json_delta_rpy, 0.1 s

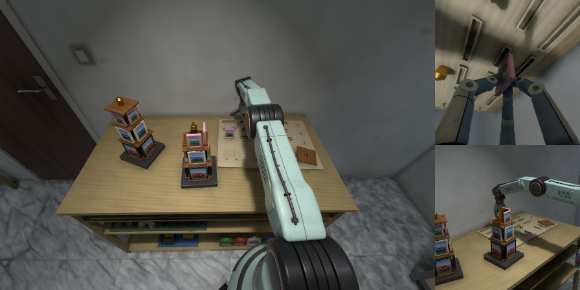R 620 -445 96, 7 -32 -94, 81 -53 24, 7, tips 0 -18 147, 7 4 147, -7 4 148. Base. Head -34 47. Camera 35 166 764, 56 -38 -74, -56 -83 0

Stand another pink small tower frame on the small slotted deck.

{"arm": {"position": {"x": -0.3, "y": 0.2, "z": 2.4}, "grip": 0.00, "thumb": {"thumb_x": 0.0, "thumb_y": 5.5, "thumb_z": -3.0}, "index": {"index_x": -5.9, "index_y": -3.9, "index_z": -4.5}, "middle": {"middle_x": 6.0, "middle_y": -3.4, "middle_z": -4.5}}}
